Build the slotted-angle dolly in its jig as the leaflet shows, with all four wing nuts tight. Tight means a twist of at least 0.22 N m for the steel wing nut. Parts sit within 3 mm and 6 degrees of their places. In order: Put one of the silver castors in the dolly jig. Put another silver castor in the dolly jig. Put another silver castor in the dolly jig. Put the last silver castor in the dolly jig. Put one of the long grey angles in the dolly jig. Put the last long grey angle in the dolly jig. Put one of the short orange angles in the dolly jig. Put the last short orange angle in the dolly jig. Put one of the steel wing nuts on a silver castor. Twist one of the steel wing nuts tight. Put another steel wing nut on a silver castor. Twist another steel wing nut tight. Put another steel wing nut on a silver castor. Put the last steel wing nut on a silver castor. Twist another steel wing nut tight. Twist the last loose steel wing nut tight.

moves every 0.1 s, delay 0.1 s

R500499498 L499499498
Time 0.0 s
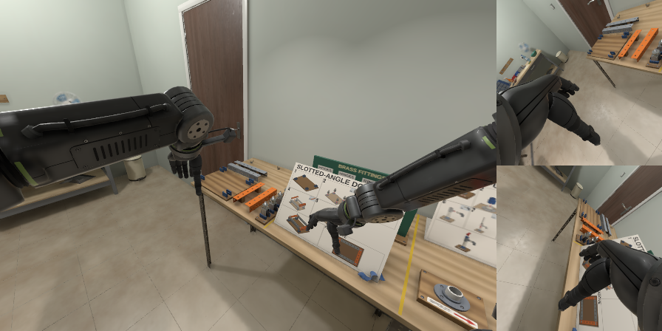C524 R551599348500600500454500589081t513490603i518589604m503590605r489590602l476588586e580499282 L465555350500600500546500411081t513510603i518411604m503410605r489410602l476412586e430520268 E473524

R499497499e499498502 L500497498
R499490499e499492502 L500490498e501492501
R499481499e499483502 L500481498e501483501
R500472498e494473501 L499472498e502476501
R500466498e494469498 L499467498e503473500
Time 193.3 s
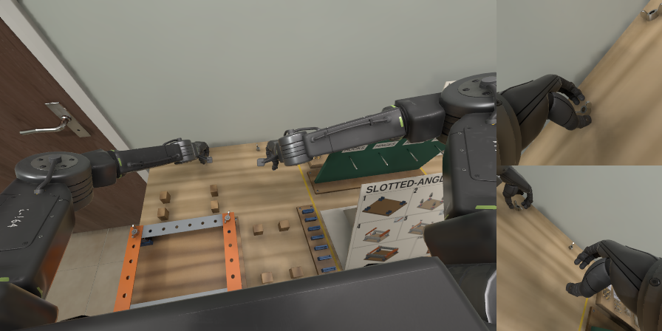C555 R519624343500600500485500599036t512515604i520564605m505564605r492534555l482533550e590546309 L453655371501600507491507401029t512481605i519440606m505440605r491466556l482467550e412573292 E491554

hold
Lt501496500i500504500m500502500
Lt501491500i500510500m500508500
Lt501493500i501508500m500507500
Lt501492499i500503499m500502500r500500499l500500499
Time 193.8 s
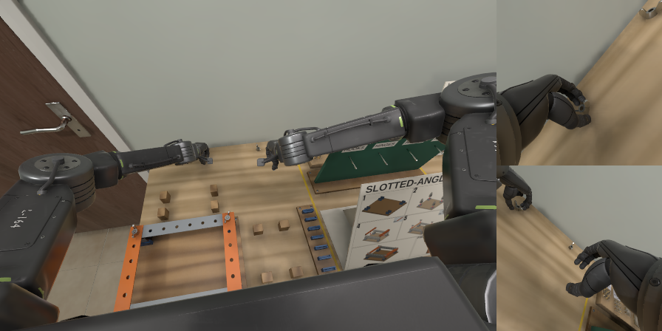C554 R519624343500600500485500599036t512515604i520564605m505564605r492534555l482533550e590546309 L453656371501600507491507401021t512478605i520445606m505444605r491466556l482467550e412573293 E491554

Lt501488497i499504498m500504498r500500497l500500498
Lt501486496i499505498m500505498l501500498
Ll501500498
Lt500492498r500500498l501499498
Lr500500498
Li499504499r500500498l500500498
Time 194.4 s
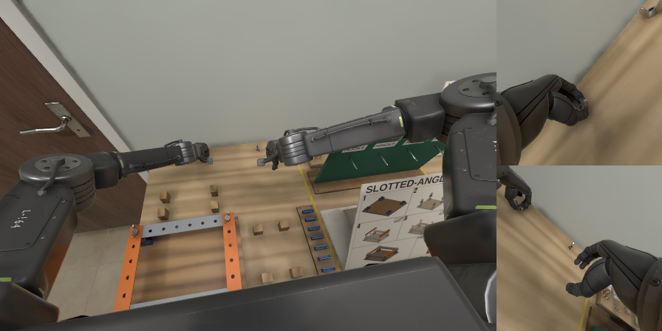C554 R519624343500600500485500599036t512515604i520564605m505564605r492534555l482533550e590546309 L453656371501600507491507401009t513470604i520449605m505447604r491466552l482466547e412574292 E491554

Li499505499m500505499r500500498l500500498
Lr500500498
hold
Lt501491497r500499498l500499498
hold
R499501504501503500500 L499494498e500493503
R497504513501510501500 L500483497
R495507522502516502500 L500469496m500505498r500499499l500500499
R494509528503520503500 L501458495
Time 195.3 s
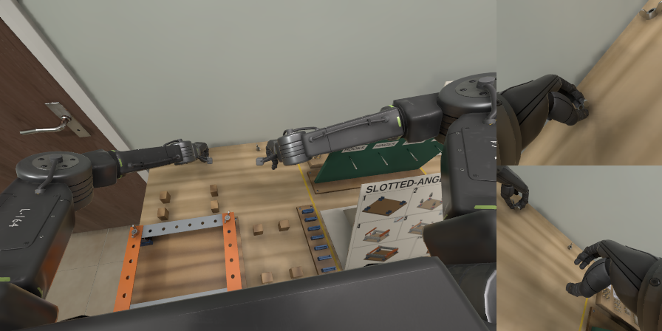C554 R518624345499600501489499599036t512515604i520564605m505564605r492534555l482533550e589547310 L453654370501600507491507401008t513470604i519450605m505448605r492465548l482465544e411572293 E491554

R493510531503522504500 L500453492
R493511532504523504500e473514512 L498451489e481468496
R493512532504523503500e470514512 L494454484499502500500
R494512531504523503500e469515511 L489461478499505500500
R494514531504523503500e469519509 L483470469499510500500
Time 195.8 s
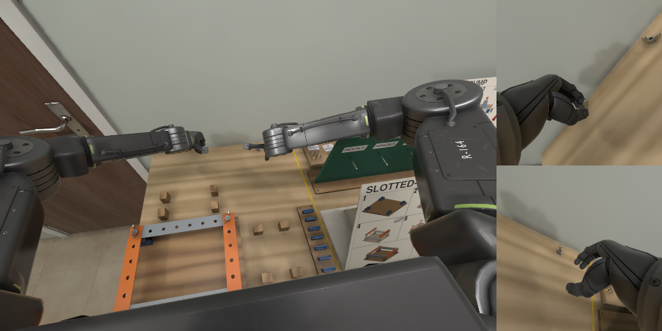C555 R516629358495600505520496598036t512515604i520564605m505564605r492534555l482533550e579552314 L452636367501600508490508401008t513470604i519450605m506448605r492464547l481465543e403560291 E491554

R493517532504523503500e466521508 L476480460498516501500
R493521533504523503500e462523507 L470487452498520501500
R493525534504523504500 L466491446498522501500
R493528534504523504500 L464493442498523500500
R493530533504523503500 L463494440498523500500e464485448
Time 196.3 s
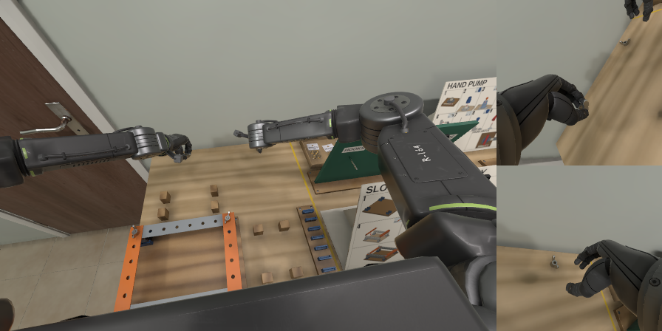C555 R513637373494599511552494585036t512515604i520564605m505564605r492534555l482533550e565561318 L442627351501600506469506405008t513470604i519450605m506448605r492464547l481465543e387550278 E491554

R494528529503520503500 L462494440498523501500e466491441
R496523523503516502500 L462494440498523501500e469500436
R498516515503511502500 L463495440498523501500e474507433
L463494440498523501500
L464494440498523501500
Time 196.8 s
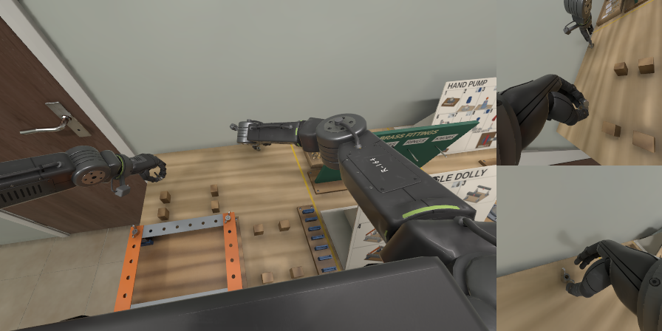C555 R511648385494599516573494568036t512515604i520564605m505564605r492534555l482533550e548572316 L426625326501600504440503420008t513470604i519450605m506448605r492464547l481465543e373547252 E491554

R501499500501501500500 L464493440498523500500
L465494441498523500500
L465494442498522500500
L468495448498520500500
L473495456498517500500
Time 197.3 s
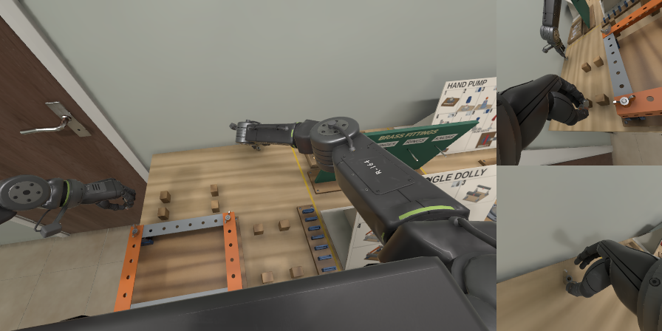C554 R511649386494598517575493566036t512515604i520564605m505564605r492534555l482533550e546573316 L410622301500600502417501444008t513470604i519450605m506448605r492464547l481465543e369551224 E491554

L480496467498513501500
L487497478499509501500
L493498487499505501500
hold
L499500497499501500500t501492497m499506497r500499499
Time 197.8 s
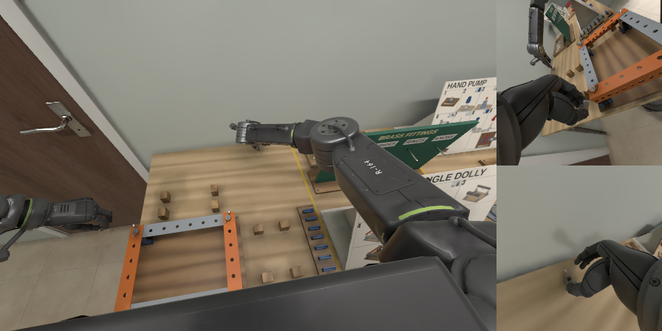C554 R511649386494598517575493566036t512515604i520564605m505564605r492534555l482533550e546573316 L401621288500600501409500459008t513470604i519450605m506448605r492464547l481465543e371552212 E491554

hold
hold
L501499499
hold
hold
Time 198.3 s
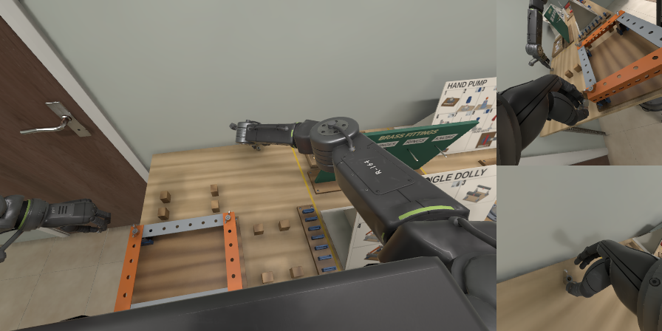C554 R511649386494598517575493566036t512515604i520564605m505564605r492534555l482533550e546573316 L401621288500600500408500460008t514470604i519450605m505448604r492464547l481465543e371552212 E491554

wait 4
R502499500 L502499500t499491497m500505498
hold
hold
L502499499
hold
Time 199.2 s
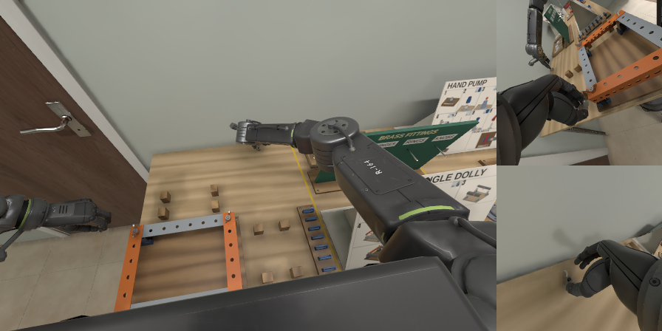C554 R511649386494598517575493566036t512515604i520564605m505564605r492534555l482533550e546573316 L401621288500600500408500460008t513470603i519451605m505448604r492464547l481465543e371552212 E491554

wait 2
R501507498
R500514498
R499518498
R499517499
R500511499
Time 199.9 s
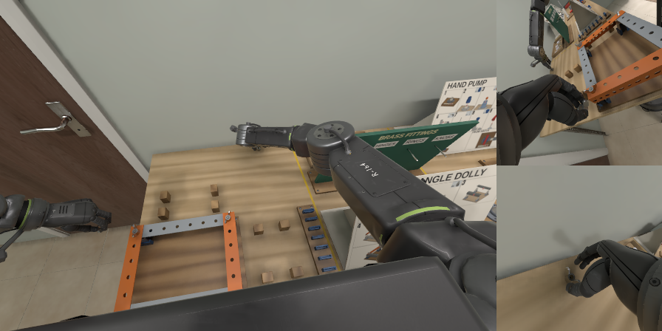C554 R511653386494598517575493566036t512515604i520564605m505564605r492534555l482533550e544576315 L401621288500600500408500460008t513470603i519451605m505448604r492464547l481465543e371552212 E491554

hold
hold
Rt500503500i500497500m500497500
Rt500508500i500491500m500492500
Rt500512500i500488500m500488500
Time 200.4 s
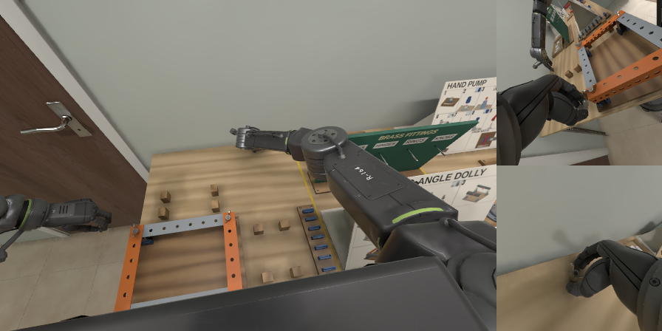C554 R511655386494598517575493566036t513515604i520563605m505563605r492534555l482533550e542578314 L401621288500600500408500460008t513470603i519451605m505448604r492464547l481465543e371552212 E491554

Rt500512500i500488500m500488500
Rt500510500i500494500m500495500
Rt500503500i500496500m500496500
Rt500499500m500499500
Rt500503499i500496499m500497499
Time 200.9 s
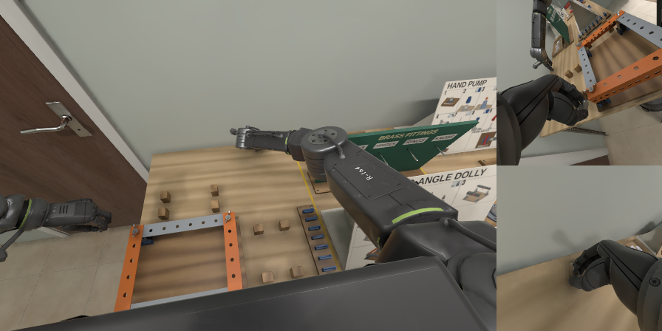C554 R511655386494598517575493566011t513527605i520550606m505551606r492534555l482533550e542578314 L401621288500600500408500460008t513470603i519451605m505448604r492464547l481465543e371552212 E491554

Rt500509497i499494498m500496498r500500498l500500498
Rt501512496i499494497m500495497
Rm500496498r500500497
Rt501510497i499495498l501500498
R501499499t501507498i499495499m500496499r500500498
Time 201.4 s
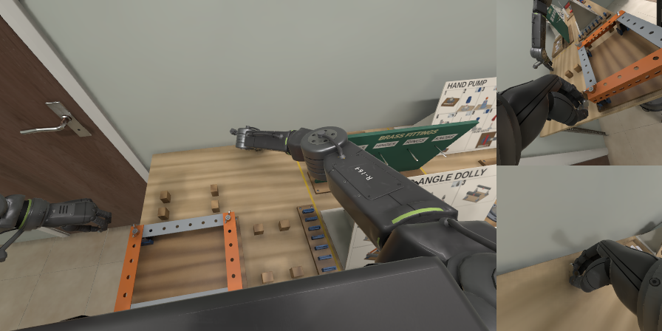C554 R511656386494598517575493566009t513528604i520549605m505550605r492534553l482533548e542578314 L401621288500600500408500460008t513470603i519451605m505448604r492464547l481465543e371552212 E491554

Rr500500498l500500498
Rr500500498l500500498
Rr500500498
hold
R501494497r500500498l500501498 L506500500500499500500
R502485494 L514501501500497500500
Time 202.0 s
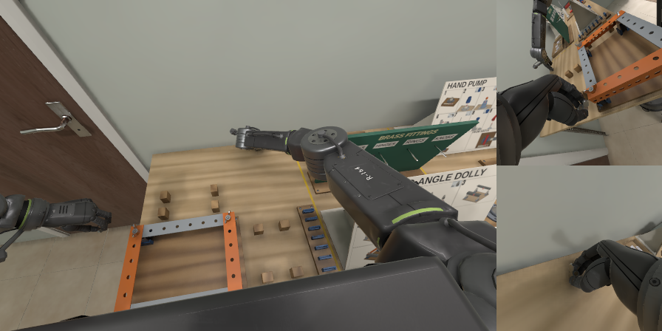C554 R511655386494598517575493566009t513527604i520549606m505549605r492534550l482533545e542578314 L401621288500600500408500460008t513470603i519451605m505448604r492464547l481465543e371552212 E491554

R503473490e522479508 L526503503500495500500
R504463486e526471511 L537504505500492500500
R503457484t501510497i499494498m500495498r500501499l500501499e524462511 L543505506501491500500
R503455482t501511497e521456510 L544505506501491500500
R502457478e514453509 L538504505501492500500
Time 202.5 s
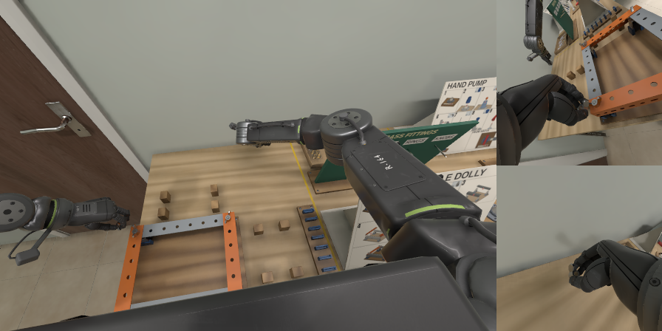C554 R511643381494598518575493566009t513527604i520549605m505549605r492534548l482535543e550569318 L413623290500600499413500451008t513470603i519451605m505448604r492464547l481465543e370552215 E491554

R500461472499500500500i498494498r500501499e508450507 L529503504500493500500
R496468465499496500500e507453504 L519502502
R493475457499490500500t502511497e509460501 L511500501e499499507
R489483449499485500500e505466500
R486490442499482500500e501470499
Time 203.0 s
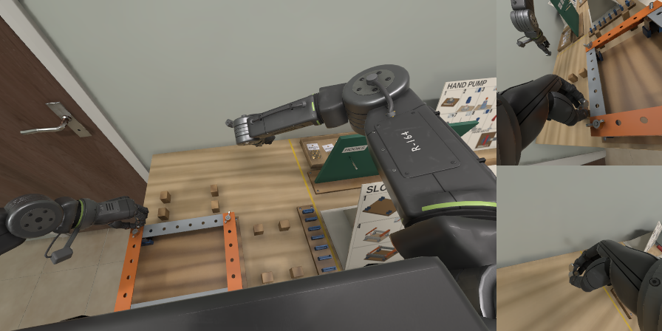C554 R509629368492598518570493571008t513528604i520549606m505549605r492535547l482535543e556550320 L423625291500600499416499445008t513470603i519451605m505448604r492464547l481465543e370552221 E491554

R484494437499482500500e497478499 L501499499501500500500
R483496435499482500500e495485499
R482496434499482500500e487485499
R482496435499482500500e480483499
R482497435499482499500e474484499 Lt501492498
